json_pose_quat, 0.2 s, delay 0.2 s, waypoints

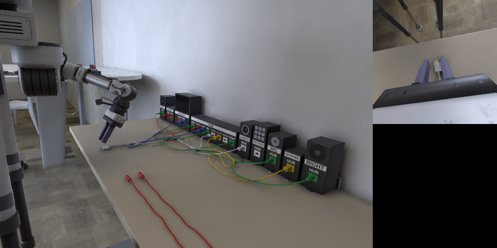R 443 108 53, -50 -2 -86, -5 100 0, 28. Base. Camera 215 -871 380, 53 81 -25, 84 -54 4
{"arm": {"position": [0.443, 0.108, 0.053], "rotation": [0.261, 0.025, -0.965, 0.006], "gripper": 0.028}, "base": [0.000, 0.000, 0.000]}

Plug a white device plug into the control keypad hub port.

{"arm": {"position": [0.422, 0.106, 0.020], "rotation": [0.262, 0.021, -0.965, 0.006]}, "base": [-0.001, 0.000, 0.000]}
